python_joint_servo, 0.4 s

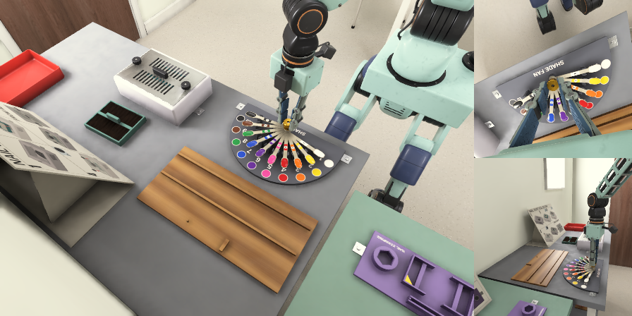R joints -5 17 -40 122 15 46 145, 366 -192 70, 0 1 -100, 15 99 1, 23. Torso joints 259. Base. Camera 860 30 667, -45 -35 -82, -59 81 -3
arm.servo_j([-0.091, 0.294, -0.694, 2.129, 0.268, 0.804, 2.524])
arm.gripper.move(0.023)
torso.move(0.259)
base.move(0.000, 0.000, 0.000)

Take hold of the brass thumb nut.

arm.servo_j([-0.100, 0.294, -0.708, 2.129, 0.273, 0.806, 2.577])
arm.gripper.move(0.000)
base.move(0.000, 0.000, -0.001)
